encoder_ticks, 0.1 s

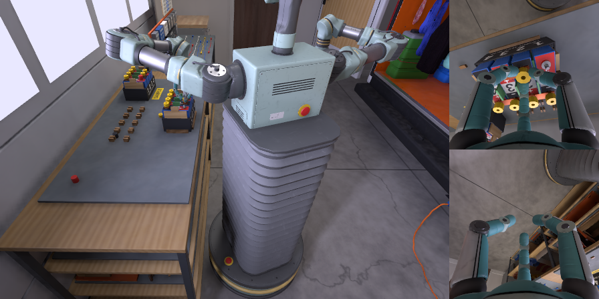R joints 117 85 -105 126 -123 121 108, 328 -422 232, 0 0 -100, 33 94 0, 34, tips 0 -25 146, 22 12 147, -22 12 147. L joints 109 49 -116 116 -110 88 -148, 441 244 165, 0 0 -100, -99 11 0, 21, tips 0 17 146, 17 -9 147, -16 -9 147. Torso joints 381. Base. Camera -640 439 729, 72 -27 -64, -35 -94 1
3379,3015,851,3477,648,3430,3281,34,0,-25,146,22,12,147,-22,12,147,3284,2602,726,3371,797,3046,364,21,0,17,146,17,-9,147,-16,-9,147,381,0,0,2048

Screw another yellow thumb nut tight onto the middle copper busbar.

3379,3015,851,3477,648,3430,3281,35,0,-25,146,22,13,147,-22,13,147,3287,2601,721,3369,799,3043,314,6,0,8,143,4,-4,141,-2,-4,141,381,0,0,2048
